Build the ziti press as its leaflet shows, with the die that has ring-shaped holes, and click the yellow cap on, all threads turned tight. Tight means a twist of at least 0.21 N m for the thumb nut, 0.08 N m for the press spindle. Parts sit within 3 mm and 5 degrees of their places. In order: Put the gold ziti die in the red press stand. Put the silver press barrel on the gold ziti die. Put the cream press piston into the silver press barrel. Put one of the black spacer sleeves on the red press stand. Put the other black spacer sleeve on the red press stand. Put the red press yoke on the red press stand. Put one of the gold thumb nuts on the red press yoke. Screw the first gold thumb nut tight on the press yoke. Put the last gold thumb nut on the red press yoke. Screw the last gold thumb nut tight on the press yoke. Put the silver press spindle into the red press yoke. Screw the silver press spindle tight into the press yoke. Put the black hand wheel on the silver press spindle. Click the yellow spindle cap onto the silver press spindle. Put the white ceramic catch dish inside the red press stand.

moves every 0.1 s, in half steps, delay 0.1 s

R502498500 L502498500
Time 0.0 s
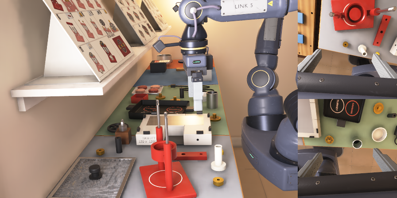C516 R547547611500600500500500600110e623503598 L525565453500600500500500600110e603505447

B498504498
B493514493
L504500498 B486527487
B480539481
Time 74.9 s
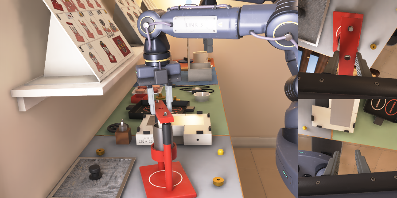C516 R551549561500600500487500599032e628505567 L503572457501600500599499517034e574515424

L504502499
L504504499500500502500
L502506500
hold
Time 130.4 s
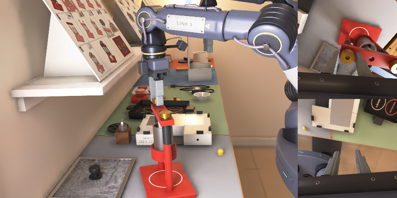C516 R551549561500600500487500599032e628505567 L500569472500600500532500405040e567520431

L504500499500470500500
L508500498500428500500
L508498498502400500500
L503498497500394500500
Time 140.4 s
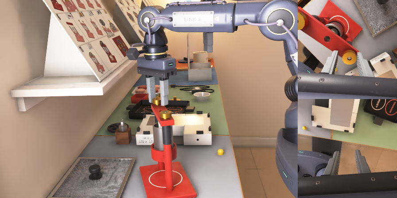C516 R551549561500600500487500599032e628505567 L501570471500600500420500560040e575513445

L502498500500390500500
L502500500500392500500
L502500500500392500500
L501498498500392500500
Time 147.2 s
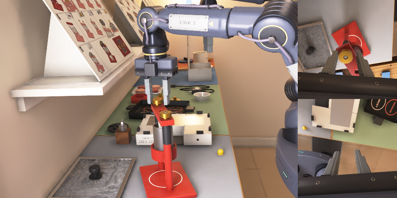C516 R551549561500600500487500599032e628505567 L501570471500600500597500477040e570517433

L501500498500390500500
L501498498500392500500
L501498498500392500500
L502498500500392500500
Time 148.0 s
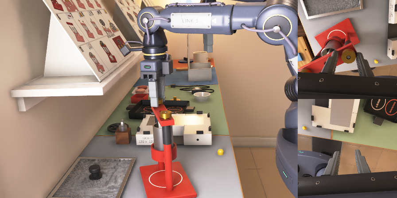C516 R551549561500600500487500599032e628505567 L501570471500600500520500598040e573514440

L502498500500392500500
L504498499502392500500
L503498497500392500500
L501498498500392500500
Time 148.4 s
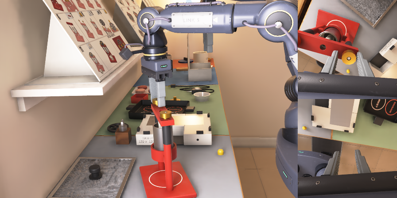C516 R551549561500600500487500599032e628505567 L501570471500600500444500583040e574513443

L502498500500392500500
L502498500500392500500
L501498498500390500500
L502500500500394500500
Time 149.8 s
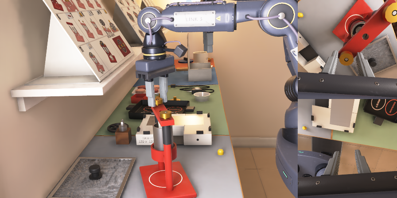C516 R551549561500600500487500599032e628505567 L501570471500600500431500428040e577513452

L503500497
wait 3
L502498500500500502485
hold
L501498498500500500500
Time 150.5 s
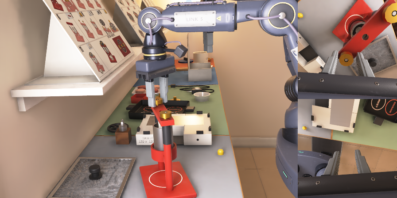C516 R551549561500600500487500599032e628505567 L501570471500600500431500428040e578513452

hold
hold
hold
L499500496500524500500
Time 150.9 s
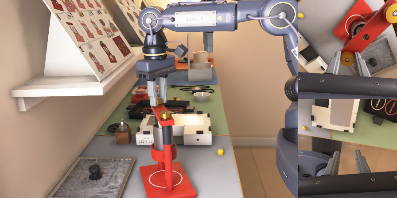C516 R551549561500600500487500599032e628505567 L501570471500600500431500428029e577513452

L499500496500566500500
L501500496500596502500
L501500498500606502500
L503500497500610500500
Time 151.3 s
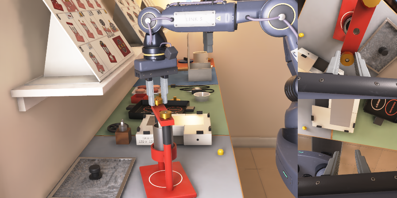C516 R551549561500600500487500599032e628505567 L501570471500600500402500480029e577513449

L504500499500608500500
L506500499500608500500
L508500498500610500500
L508498498500606498500
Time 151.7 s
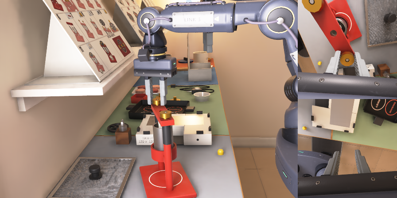C516 R551549561500600500487500599032e628505567 L500570471499600501417499556029e575513444

L510498498498608499500
L511498495498610499500
L511500495500608498500
L511500493499608496500
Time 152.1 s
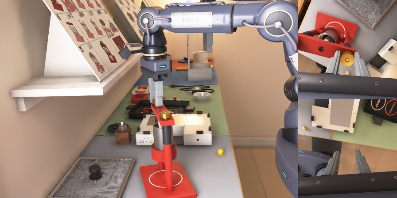C516 R551549561500600500487500599032e629505567 L500570472498600501481499598029e574514441

L513500493497610497500
L512500491497608497500
L512500489497606497500
L510500489497610497500
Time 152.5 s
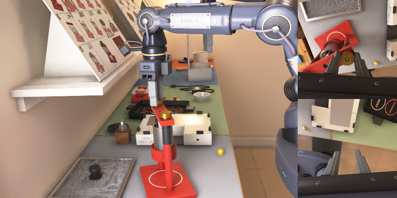C516 R551549562500600500487500599032e629505567 L500570472499600501557500582029e572515438

L509500487498610499500
L509500487498606499500
L509500487496606499500
L507500486496606499500
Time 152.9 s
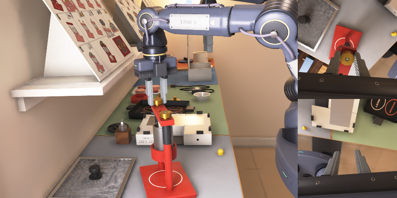C516 R551549561500600500487500599032e629505567 L501570473499600502599501516029e571516434

L507500486496606499500
L505500486496608499500
L505500486498608500500
L505500486498608500500
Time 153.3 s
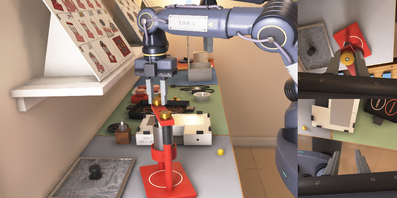C516 R551549561500600500487500599032e628505567 L501570472500600501581501441029e569518432

L503500487498606500500
L503498487498586500500
L503498489498542500500
hold
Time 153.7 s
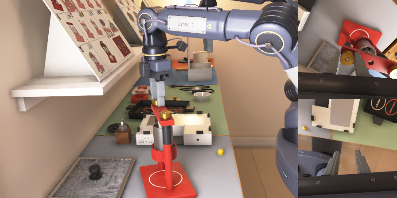C516 R551549561500600500487500599032e628505567 L501570472500600501536501407029e568519430

L501498489
hold
hold
L501498498500500500500
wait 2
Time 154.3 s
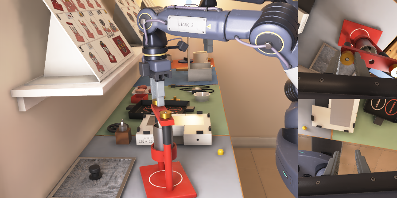C516 R551549561500600500487500599032e628505567 L501570472500600501535501406029e567519430

hold
L502498500500500500500
hold
hold
hold
L502498500500500500511
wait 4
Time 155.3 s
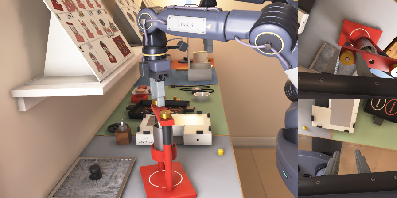C516 R551549561500600500487500599032e628505567 L501570472500600501535501406040e567519430

hold
L503500497498488500500
L502500493498450500500
L501498489498412500500
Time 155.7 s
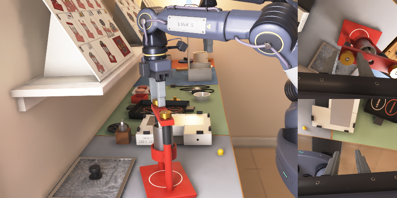C516 R551549561500600500487500599032e628505567 L501570472500600500548500412040e568519430

L502498491500392500500
L501498498500390500500
L502498500500390500500
L502498500500392500500
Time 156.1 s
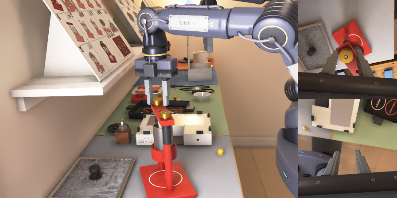C516 R551549561500600500487500599032e628505567 L501570471500600500597500474040e570517433

L501498498500394500500
L501498498500390500500
L501500498500392500500
L504500499500390500500
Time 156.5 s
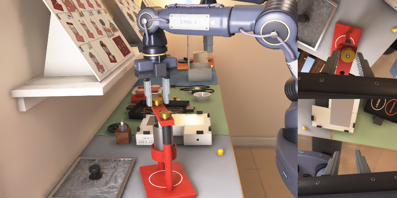C516 R551549561500600500487500599032e628505567 L501570471500600500587500550040e571516436

L502498500500390500500
L502498500500390500500
L502500500500392500500
L501500498500392500500
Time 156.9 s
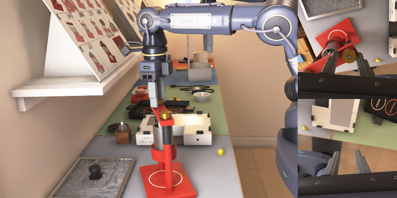C516 R551549561500600500487500599032e628505567 L501570471500600500523500597040e573514439

L502498500500394502500
L502498500500394502500
L501498498500390500500
L501498498502390500500
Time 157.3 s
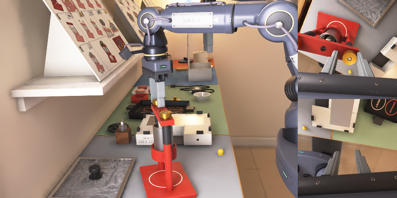C516 R551549561500600500487500599032e628505567 L501570471500600500447500585040e574514443

L502498500502390500500
L504498499500390500500
L503498497500390500500
L502498500500392500500
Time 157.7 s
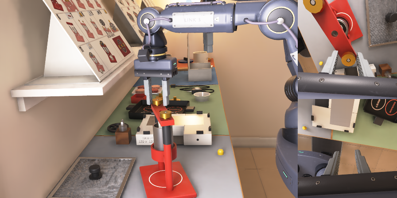C516 R551549561500600500487500599032e628505567 L501570471500600500402500521040e576513447

L502500500500392500500
L502500500500390500500
L501498498500392500500
L501498498500402500500
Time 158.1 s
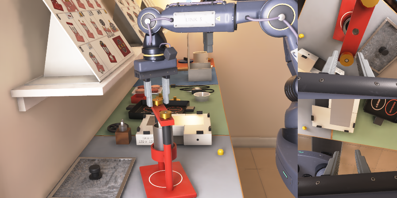C516 R551549561500600500487500599032e628505567 L501570471500600500417500445040e577513451

L502498500500440500500
L502500500500478500500
hold
hold
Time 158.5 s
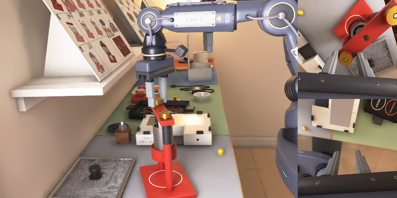C516 R551549561500600500487500599032e628505567 L501570471500600500434501424040e577513452

L504498499500500500481
hold
hold
L501498498
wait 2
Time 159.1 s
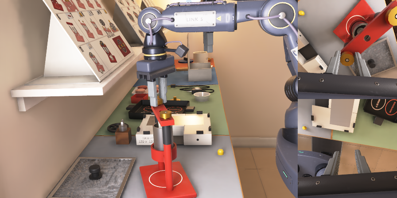C516 R551549561500600500487500599032e628505567 L501570471501600501434501425029e577513452

L499498494499502502500
L499498494499508502500
L499498494500518502500
L499498494500532502500
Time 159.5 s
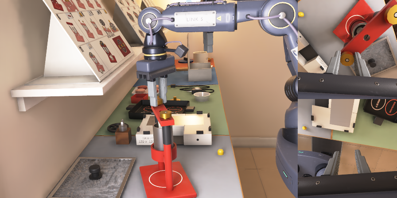C516 R551549561500600500487500599032e628505567 L501570471501600501430501429029e577513452

L499498494500544502500
L499498494500550502500
L499498494499550502500
L499498496499550502500
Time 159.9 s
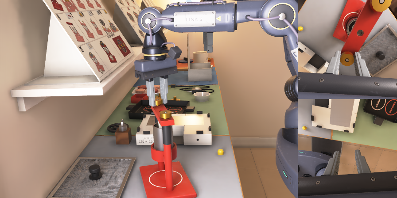C516 R551549561500600500487500599032e628505567 L501570471500600500410501456029e577513450

L501498496500550502500
L501498496500550502500
L501498496500548500500
L501498496500538500500
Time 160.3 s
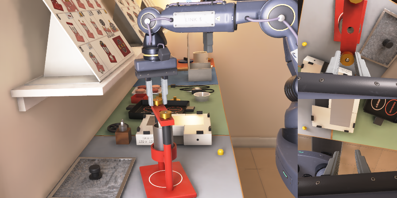C516 R551549561500600500487500599032e628505567 L501570471500600501401500490029e576513448

L502498500500488500500
hold
hold
hold
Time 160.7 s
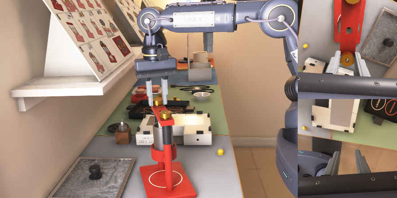C516 R551549561500600500487500599032e628505567 L501570471500600500401500485029e576513448

hold
L502498500500500502511
hold
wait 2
L502498500500500500500
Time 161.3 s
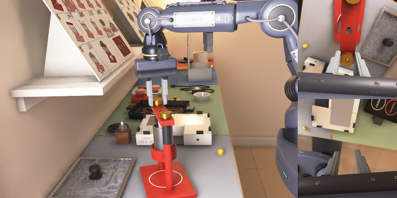C516 R551549561500600500487500599032e628505567 L501570471500600500401500485037e576513448

hold
L502500500500510500500
L504500499500544500500
L503500497500578500500
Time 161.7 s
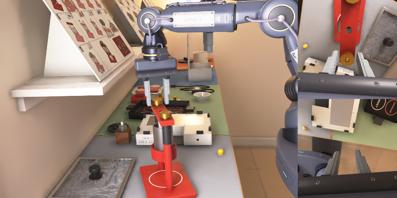C516 R551549561500600500487500599032e628505567 L501570471500600500400500491040e576513448

L501498498500590500500
L501498498500590502500
L502498500500592502500
L502498500500582500500
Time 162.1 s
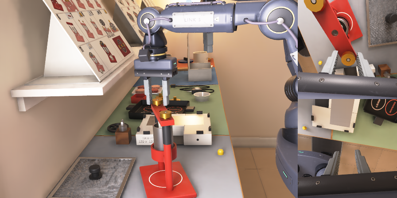C516 R551549561500600500487500599032e628505567 L501570471500600500416499554040e575513444

L501498498500548500500
hold
L504498499500502500500
hold
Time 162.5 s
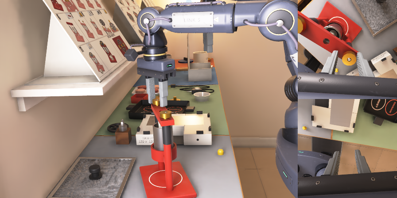C516 R551549561500600500487500599032e628505567 L501570471500600501435499576040e575513443

L502494500500500500512
L502476500
L500462500499502502500
L496464501495510505500
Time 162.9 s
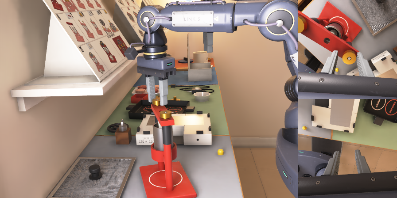C516 R551549561500600500487500599032e628505567 L501567471500600500435499576052e575513444

L494476501492518510500
L491490504491524515500
L487496507490528517500
L485498508488530519500
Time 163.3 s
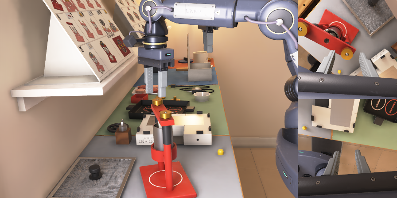C516 R551549561500600500487500599032e628505567 L499563472491600496447499585052e577512445

L485500508490530519500
L488498509490528519500
L488498509493528520500
L488498509495530522500
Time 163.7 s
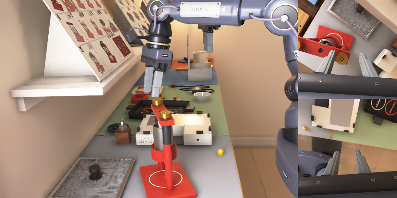C516 R551549561500600500487500599032e628505567 L496563474476597491466500594052e581510444

L486498512495530522500
L485498514495530522500
L485500514497530521500
L485500516499530521500
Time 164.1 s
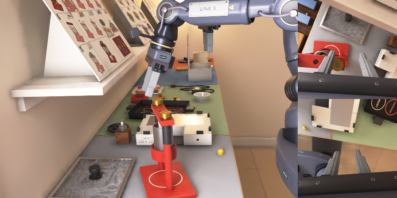C516 R551549561500600500487500599032e628505567 L492563477460591495488500599052e585508441

L486502520499530521500
L484506527501530522500
L483512533501530522500
L483518541503528522500
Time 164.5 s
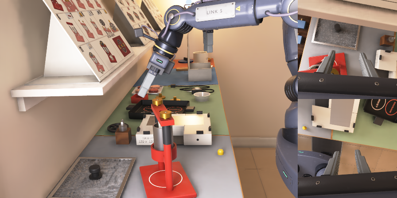C516 R551549561500600500487500599032e628505567 L488564482446584506510500599052e587507438

L485528555505526519500
L484544570503520514500
L483556580502514510500
L483560589502510508500
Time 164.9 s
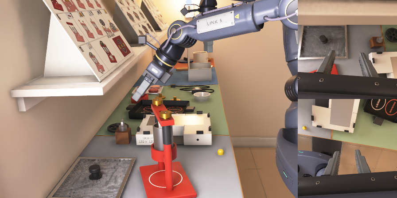C516 R551549561500600500487500599032e628505567 L484572495438577517527500596052e582509443

L484558586502508508500
L486560586504508507500
L487562588503508505500
L484560586501508506500
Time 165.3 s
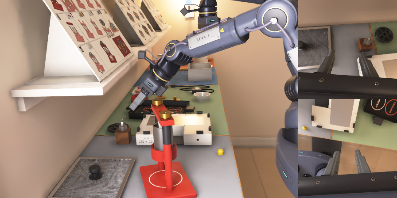C516 R551549561500600500487500599032e628505567 L481586514436573523533500594052e575515457

L486556578501508506500
L490544560503506505500
L494528541503504503500
L498512517
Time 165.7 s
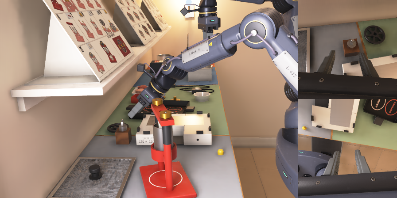C516 R551549561500600500487500599032e628505567 L478597529435571527538500593052e571523469

L501502504
hold
hold
L490512502
L477526508
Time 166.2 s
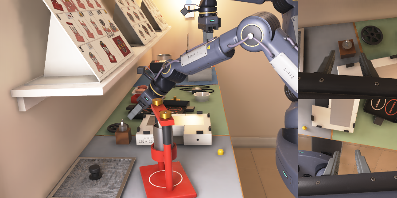C516 R551549561500600500487500599032e628505567 L477598531435571527538500592052e570524470

L471534509500502500500
L471532509
L472530511
L472530511
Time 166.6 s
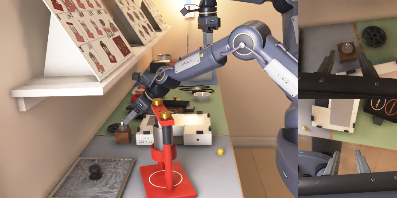C516 R551549561500600500487500599032e628505567 L471605533435571527539500592052e564532472

L473530509
L477524508
L487512505
L498502499
